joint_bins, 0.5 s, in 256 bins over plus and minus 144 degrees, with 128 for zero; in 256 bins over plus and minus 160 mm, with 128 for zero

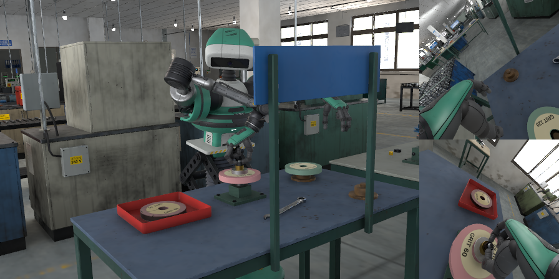R joints -49 143 48 107 102 -100 168, 443 -254 124, 1 0 -100, -36 -93 0, 7, tips 16 31 106, 18 61 107, 7 45 63, -10 43 56, -22 42 51. L joints 102 64 -81 123 66 -80 60, 502 192 218, 1 -1 -100, -100 0 -1, 78, tips 15 0 124, 24 -93 126, 6 -94 126, -10 -40 66, -21 -39 59. Torso joints 222. Base. Camera 1604 -1161 475, -82 55 -17, 56 82 -4

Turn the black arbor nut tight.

128 128 128 128 128 128 128 11 127 125 130 127 132 130 128 128 128 128 128 128 128 128 128 128 128 128 128 128 128 128 208 128 128 128 128 128 128 128 128 128 128 128 128 128 128 128 128 128 128 128
